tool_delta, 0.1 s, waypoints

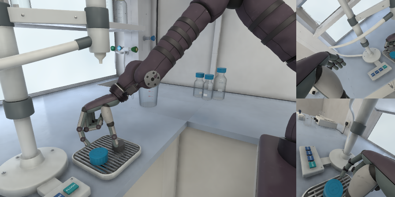R -161 285 453, -13 94 -30, -98 -17 -11, 53, tips 15 -25 137, 21 55 141, 5 31 67, -9 29 61, -21 30 56. L -176 -22 118, 0 100 0, 85 0 -53, 114, tips 15 24 137, 21 -109 141, 4 -109 141, -13 -110 136, -28 -111 118. Camera 358, 0 31 95, 100 0 0

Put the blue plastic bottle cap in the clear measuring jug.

R500506526510500503501t500498500i500500500m500500500r500500501l500500500 L500499500
